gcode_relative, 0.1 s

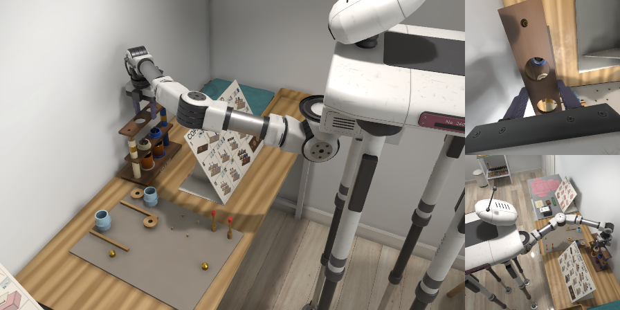R 867 -159 245, 0 0 -100, -99 13 0, 57. Base. Camera 217 1004 1126, 20 -74 -64, -96 -28 1

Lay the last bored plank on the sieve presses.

G91 G1 X1.2 Y-3.0 Z-1.3 A0.0 B0.0 C0.0 S47.0
